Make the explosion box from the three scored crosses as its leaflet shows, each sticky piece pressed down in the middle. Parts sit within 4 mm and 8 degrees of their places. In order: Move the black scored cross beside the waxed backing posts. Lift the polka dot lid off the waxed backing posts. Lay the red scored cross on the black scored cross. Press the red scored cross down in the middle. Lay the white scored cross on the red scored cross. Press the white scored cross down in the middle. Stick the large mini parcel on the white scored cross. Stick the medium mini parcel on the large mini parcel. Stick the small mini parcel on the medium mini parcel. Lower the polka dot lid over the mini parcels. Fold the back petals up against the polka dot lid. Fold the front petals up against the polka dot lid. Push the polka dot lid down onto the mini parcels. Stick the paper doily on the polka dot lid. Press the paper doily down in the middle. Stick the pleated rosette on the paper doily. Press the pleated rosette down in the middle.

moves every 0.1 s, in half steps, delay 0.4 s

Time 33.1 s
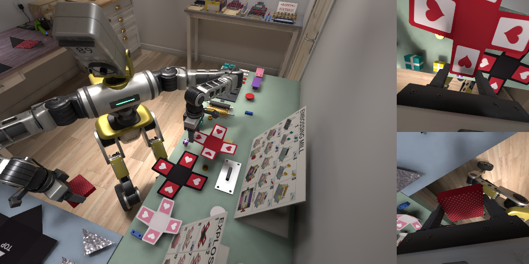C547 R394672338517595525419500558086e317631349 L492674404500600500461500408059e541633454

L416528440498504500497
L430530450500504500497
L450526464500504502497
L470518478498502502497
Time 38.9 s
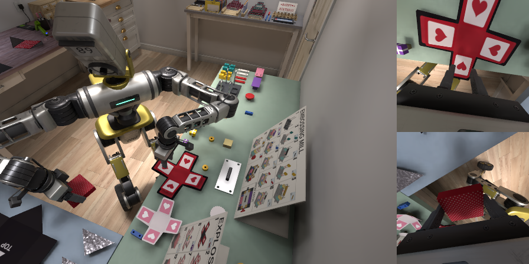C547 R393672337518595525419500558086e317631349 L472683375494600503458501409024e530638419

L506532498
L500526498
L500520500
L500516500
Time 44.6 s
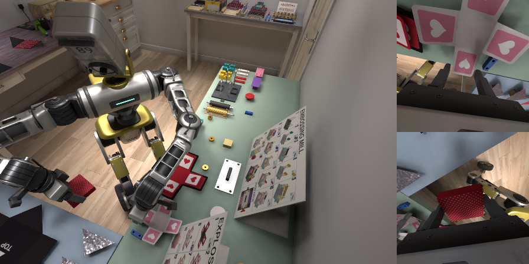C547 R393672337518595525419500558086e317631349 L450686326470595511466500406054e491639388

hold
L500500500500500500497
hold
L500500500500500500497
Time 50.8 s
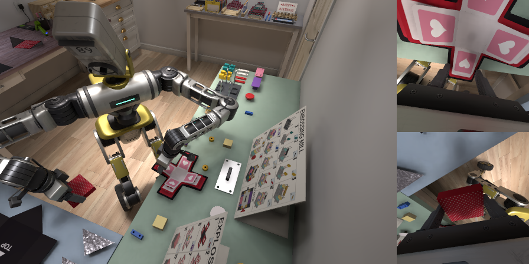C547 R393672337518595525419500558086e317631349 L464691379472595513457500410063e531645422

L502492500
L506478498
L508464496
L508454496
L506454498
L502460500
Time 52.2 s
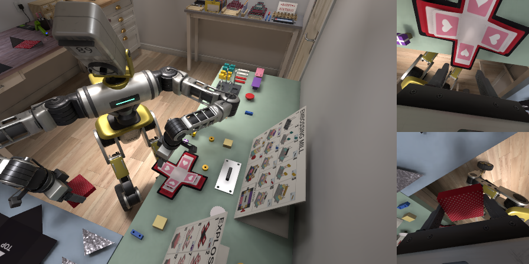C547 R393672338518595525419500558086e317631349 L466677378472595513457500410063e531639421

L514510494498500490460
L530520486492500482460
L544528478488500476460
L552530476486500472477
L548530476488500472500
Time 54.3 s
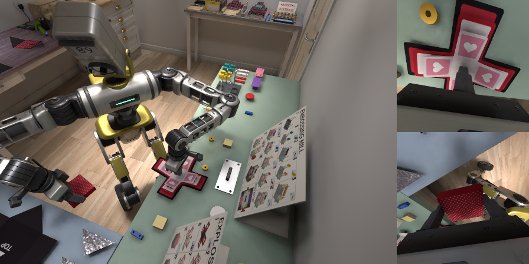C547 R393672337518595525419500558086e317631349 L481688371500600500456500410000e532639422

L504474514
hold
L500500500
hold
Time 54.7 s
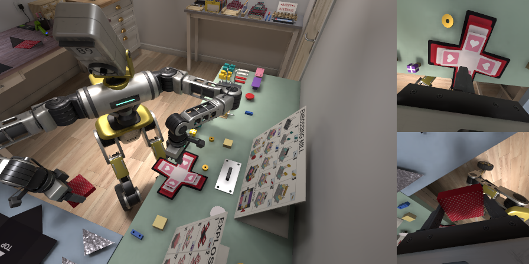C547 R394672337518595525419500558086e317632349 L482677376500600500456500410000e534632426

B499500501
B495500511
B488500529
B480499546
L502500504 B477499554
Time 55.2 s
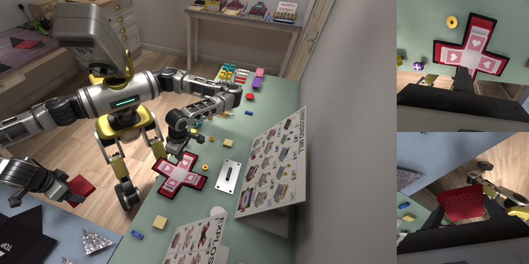C547 R394672338518595525419500558086e317632349 L482675377501600500456500410000e534631426

B478499551
B483499538
B491500519
L498500498
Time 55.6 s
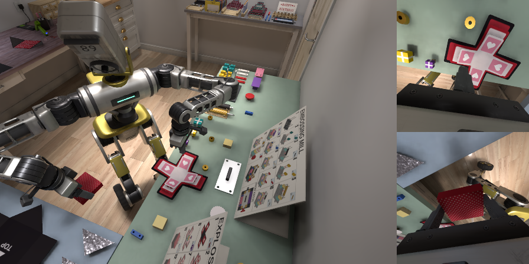C547 R402672342515595527412500548086e325632344 L485675392501600500467501405000e530631446

hold
L500500498
hold
hold
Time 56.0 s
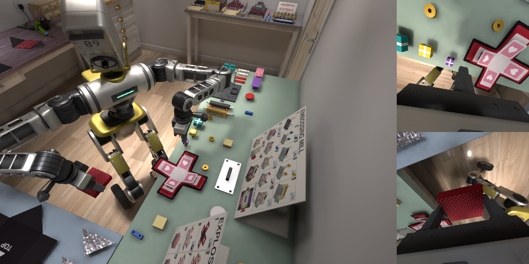C547 R406672345512595528409500542086e329632342 L486676401501600500474500403000e527631459

L510498524500502500540
L519494550500504500540
L527490574500504500540
L531488585500506500517
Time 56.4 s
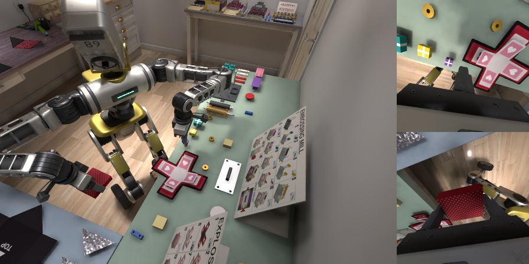C547 R406672345513595528409500542086e329632342 L486675401501600500474501403000e527631458

L533488592500506502500
L533488594500506502500
L535488594502506500500
L533492592502506500500
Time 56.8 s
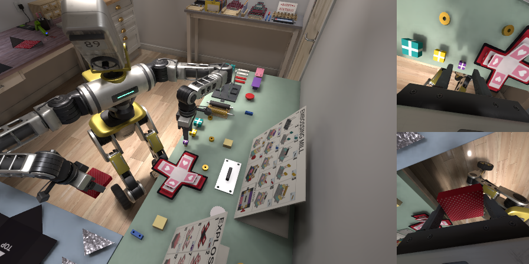C547 R406672345513595528409500542086e329632342 L492673417501600500470500405053e530631474

L529512581502506500500
L524532566
L515540538500502500500
L506538513
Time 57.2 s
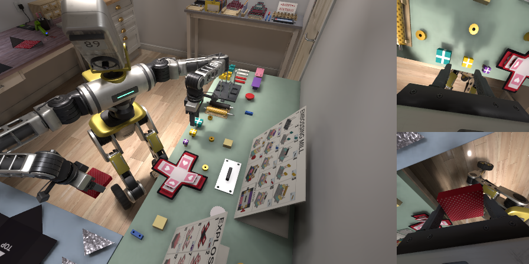C547 R406672345513595528409500542086e329632342 L498671435500600500467500406053e526632500

L500528500
L500514498
L500506498
hold
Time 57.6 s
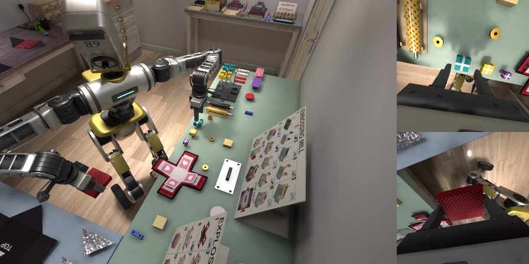C547 R406672345513595528409500542086e329632342 L502679444500600499465499406053e520633513

hold
hold
hold
L500514502
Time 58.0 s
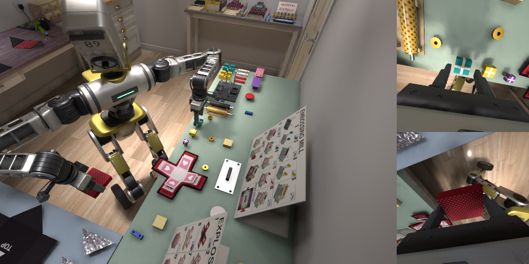C547 R406672345513595528409500542086e329632342 L502681444500600500465500406053e521634513

L498526502
L498530502502498500500
L500526502
L500516502
L500506500
hold
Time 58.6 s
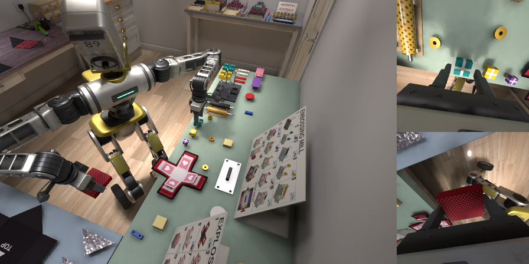C547 R406672345513595528409500542086e329632342 L501684444500600500465500406053e520635513

hold
L500500500500500500497
hold
L500500500500500500497
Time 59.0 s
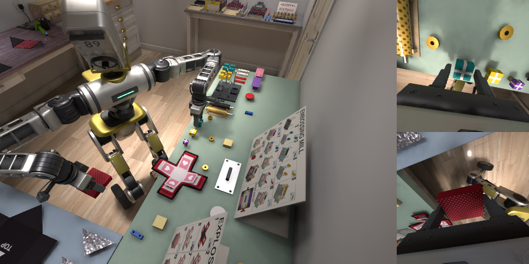C547 R406672345513595528409500542086e329632342 L501687444500600500466500406053e520635513

hold
L500500500500500500497
hold
L500500500500500500497
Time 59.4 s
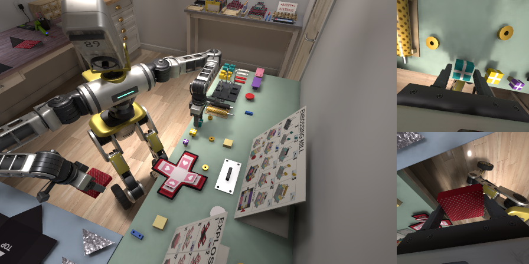C547 R406672345513595528409500542086e329632342 L501687444500600500466500406047e520635513

hold
L500500500500500500497
hold
L500500500500500500497
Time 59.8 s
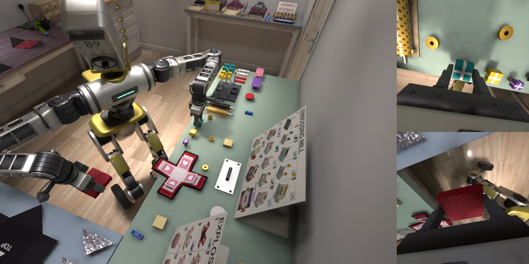C547 R406672345513595528409500542086e329632342 L501687444500600500466500406041e520635513

hold
L500500500500500500497
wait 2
L500476500
L499454496498500500500
L496438481
Re500502500 L491440464500502500500e527484444
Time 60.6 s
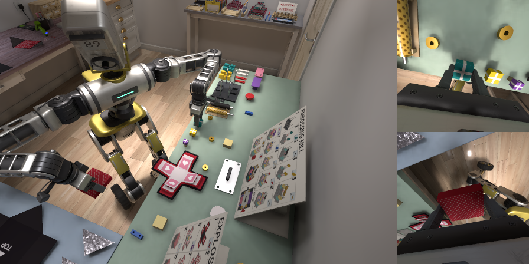C547 R406672345513595528409500542086e329632342 L501687444500600500465500406039e520635513

L482460435e536486409
L474484412500504500500e538494385
L472498399500504500500e530500373
L472500399500504500500e517498377
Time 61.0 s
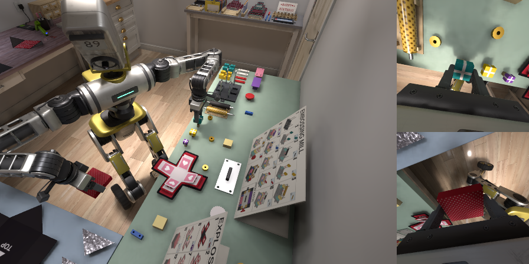C547 R406672345513595528409500542086e329632342 L501677441500600499465499406039e523633508

L470500401500504500500e505496379
L471500399500504500500e497498387
L472502399498504500500e488498394
L472504399498504500500e480498401
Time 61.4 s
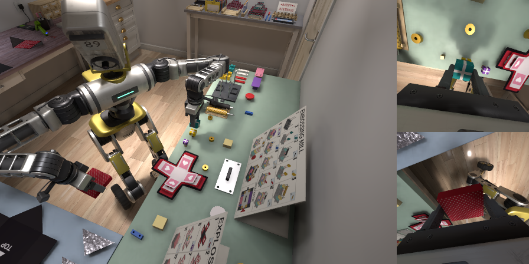C547 R406672345513595528409500542086e329632342 L496674422500600500463500407039e530632482

L472506399498504500500
L472512401498504500500
L474520403498504500500
L476526412
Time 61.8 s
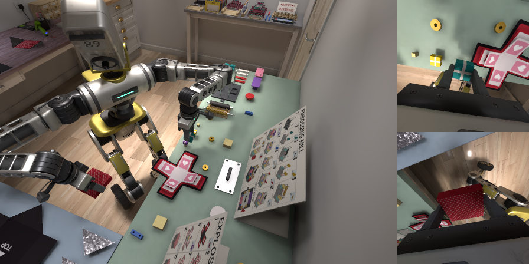C547 R406672345513595528409500542086e329632342 L489674401500600500460500408039e527631458

L483522432498502500500
L489518453498502500500
L495512473
L497506485
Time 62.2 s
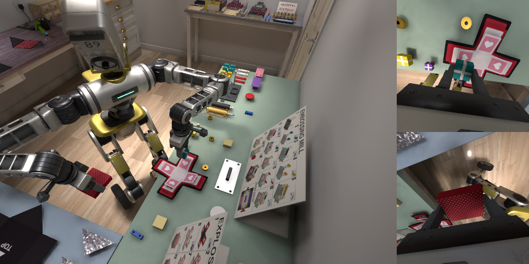C547 R406672345513595527409500542086e329632342 L483677380500600500458501409039e519632439

hold
L500500498
hold
hold
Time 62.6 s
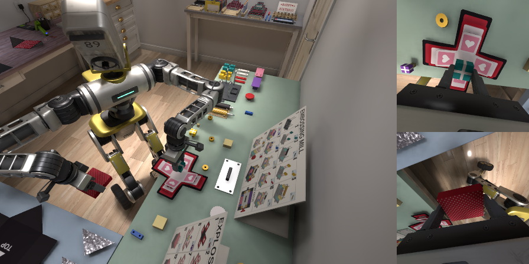C547 R406672345513595528409500542086e329632342 L481680371500600500457500410039e515633433

L500500500
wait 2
L500524502500502500500
L500546502502502502500
L500552502
L500542500500500500500
L500530500
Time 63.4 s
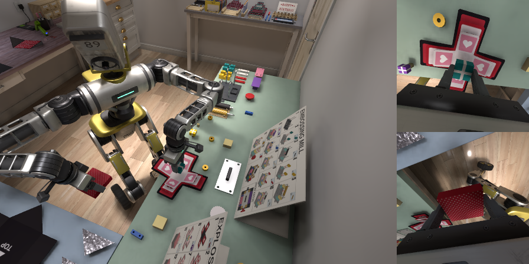C547 R406672345513595528409500542086e329632342 L481681370500600500457500410039e516634433

L500522502
L500512500
hold
hold
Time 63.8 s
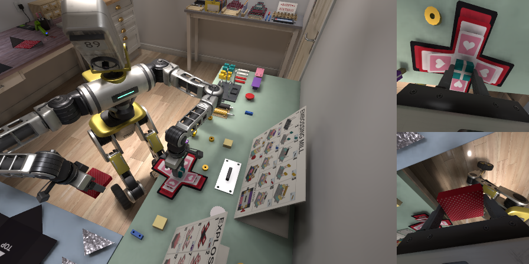C547 R406672345513595528409500542086e329632342 L480691371500600500456500410039e516639434

L500508502500500500513
hold
L500504500
hold
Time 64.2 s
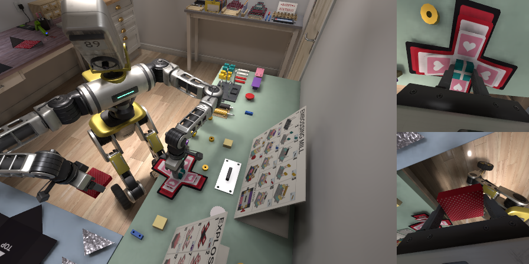C547 R406672345513595528409500542086e329632342 L480692371500600500456500410039e516639434

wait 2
L500488500
L500466500
L502444502
L503428507
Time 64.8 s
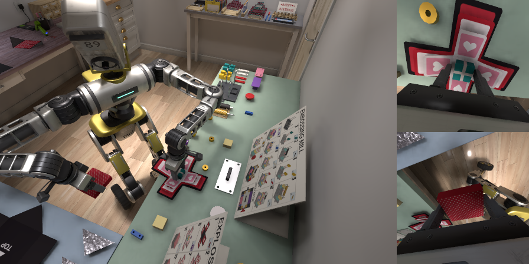C547 R406672345513595528409500542086e329632342 L480693371500600500456500410052e516640434

L508432530
L518454567502496500500
L525474594502494500500
L527484605500494500500
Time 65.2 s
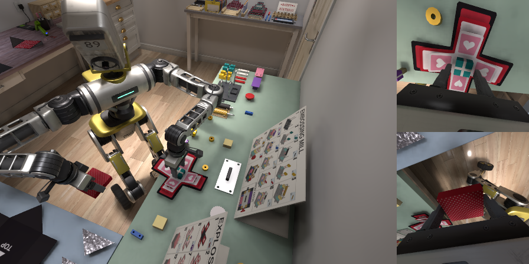C547 R406672345513595528409500542086e329632342 L481684371500600500456500410052e516634434

L528490607500496500500
L528492607502496500500
L529490605502494500500
L529490605502494500500
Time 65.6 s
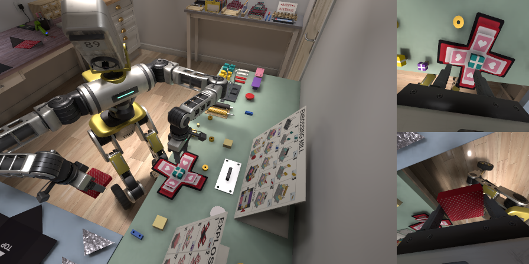C547 R406672345513595528409500542086e329632342 L485675386500600500458500409052e524632449

L528500601502494500500
L523518594
L517532568502496502500
L510540534e495510550
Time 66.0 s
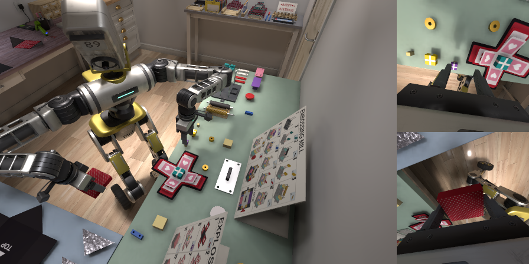C547 R406672345513595528409500542086e329632342 L491673408500600499462500408052e529632471

L502536511
L500524502
L500512500
hold
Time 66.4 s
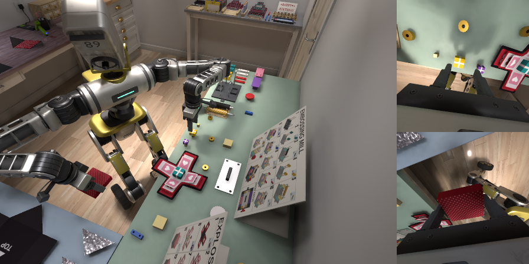C547 R406672345513595528409500542086e329632342 L495677426499600500465500406052e529634489

L500502498
hold
hold
hold
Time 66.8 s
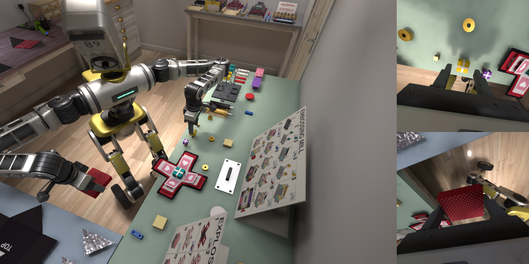C547 R406672345513595528409500542086e329632342 L495681426499600500465500406052e529635490

L498514502500500498492
L498528502
L498532502
L498528500498498500500
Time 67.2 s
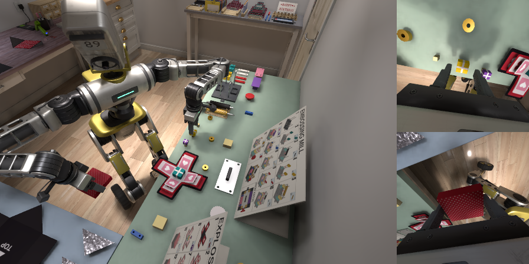C547 R406672345513595528409500542086e329632342 L495682426499600500465500406052e529635490

L498518500
hold
hold
hold
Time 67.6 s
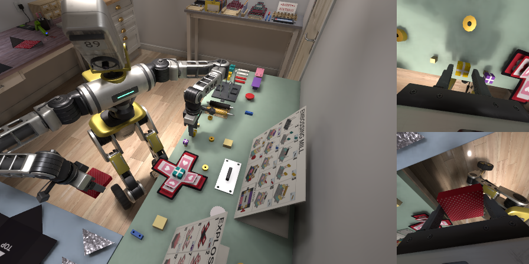C547 R406672345513595528409500542086e329632342 L495688426500600500466500406044e529638490

L500500500500500500497
hold
L500500500500500500497
L500500500500500500497
L500500500500500500497
L500500500500500500497
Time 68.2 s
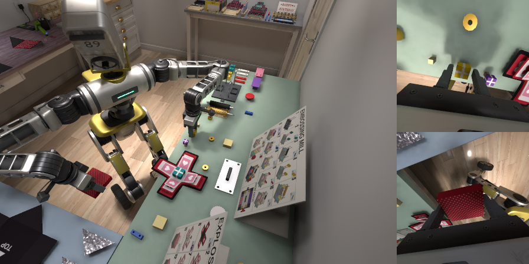C547 R406672345513595528409500542086e329632342 L495689426500600500466500406041e528638490

L500500500500500500497
L500500500500500500497
L500500500500500500497
L500500500500500500497
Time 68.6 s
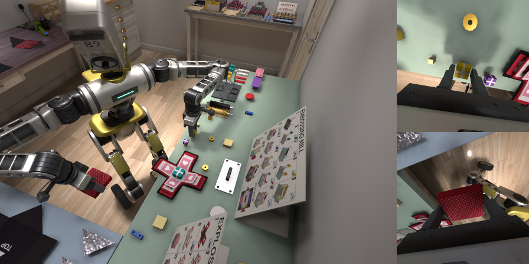C547 R406672345513595528409500542086e329632342 L495689426500600500466500406035e528638490

L500500500500500500497
L500500500500500500497
hold
L500500500500500500497
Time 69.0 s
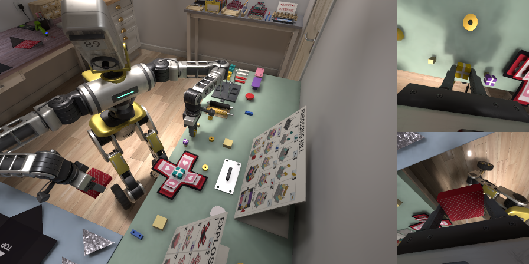C547 R406672345513595528409500542086e329632342 L495689426500600500466500406030e528638490

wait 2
L500476500
L501450496500502500500
L497434481
L491434462502502500500
L483458432502504500500
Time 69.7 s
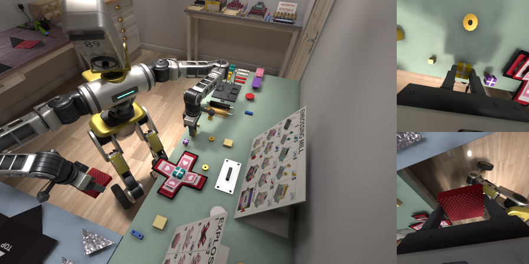C547 R406672345513595528409500542086e329632342 L495688426500600500466500406029e529637490

L475486406500504500500e499490390
L473502395500504500500e490492384
L472506393500506500500e482496391
L472506393498506500500e475498397
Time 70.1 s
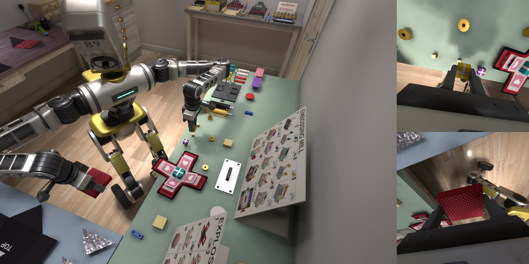C547 R406672345513595528409500542086e329632342 L494675420500600500464500407029e530633478

L474506393498506500500
L474504393498506500500
L474506399498506500500
L482506423498504500500
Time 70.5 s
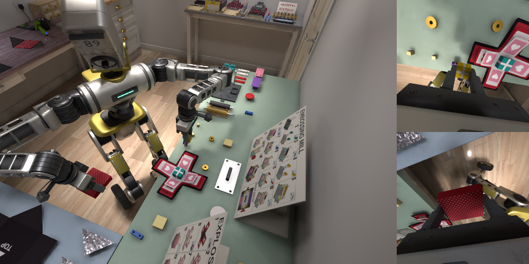C547 R406672345513595528409500542086e329632342 L487675398500600501461501408029e526632454

L489504449
L495502471
L497502485
L499500494
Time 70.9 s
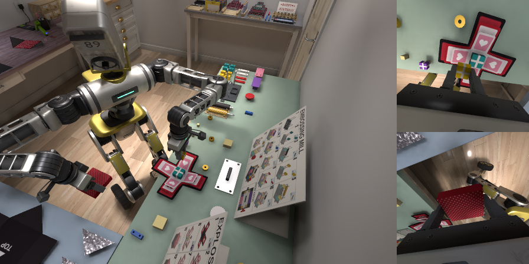C547 R406672345513595528409500542086e329632342 L482676377500600501457501410029e518631436

L501500496500502500500
L500500498
hold
hold
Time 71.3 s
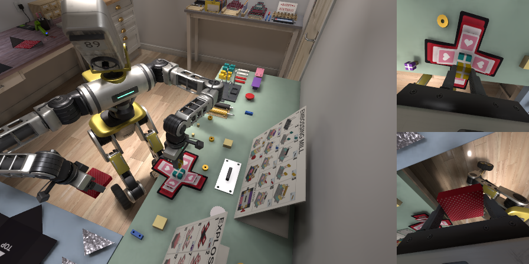C547 R406672345513595528409500542086e329632342 L480676371500600500457500410029e515631433

L500524500498500500500
L500546500
L500550500
L500540500
